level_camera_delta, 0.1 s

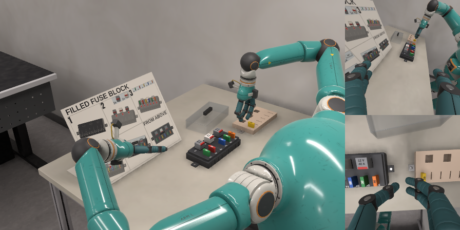R 254 717 1318, -5 100 7, 67 -2 75, 12, tips 0 -15 145, 12 14 146, -12 14 146. L -116 619 964, 51 44 74, 86 -19 -47, 126, tips 0 75 145, 12 -74 147, -12 -74 147. Base. Camera 814, -2 47 88, 100 4 0

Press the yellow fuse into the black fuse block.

R531512534500500501501t500499500i500500500m500499500 L500500500 B500500500
